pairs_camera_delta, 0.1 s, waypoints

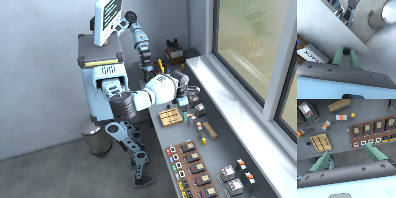R 173 64 1213, 15 74 66, 23 62 -75, 110. L -21 -163 1864, 1 83 55, -67 -41 62, 24. Base. Camera 1113, -15 -74 -65

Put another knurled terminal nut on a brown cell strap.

R: position x=+0 y=+0 z=+0 rotation rx=-0.5 ry=+0.2 rz=+0.0 | L: position x=-5 y=-17 z=-13 rotation rx=-0.1 ry=-0.1 rz=-0.1 grip=-23 | base forward=+0 left=+0 turn_left=+0.0
